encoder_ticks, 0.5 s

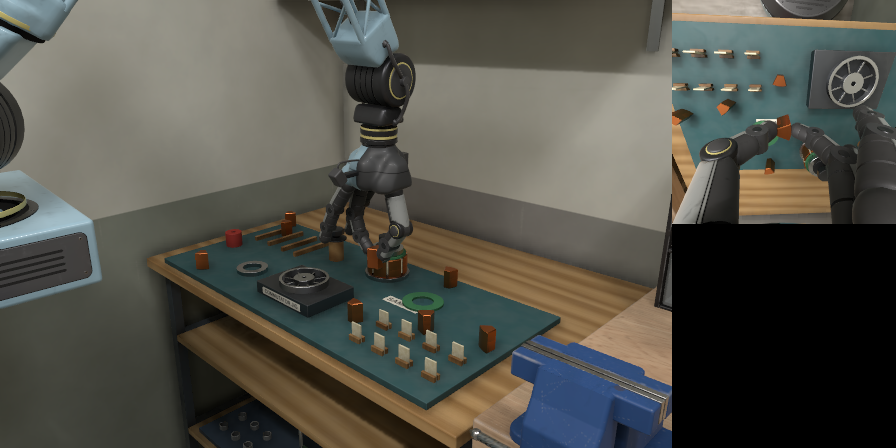R joints 31 35 24 116 -21 33 -86, 627 -110 132, 0 4 -100, -3 100 4, 15, tips 0 -20 175, 30 98 175, 0 18 178, -30 98 175. Torso joints 588. Camera -25 -826 497, 59 74 -32, 78 -63 -3
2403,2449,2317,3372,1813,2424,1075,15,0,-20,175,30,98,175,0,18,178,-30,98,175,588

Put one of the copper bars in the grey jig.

2289,2398,2320,3478,1815,2361,1194,0,0,-11,172,30,98,175,0,4,172,-30,98,175,588
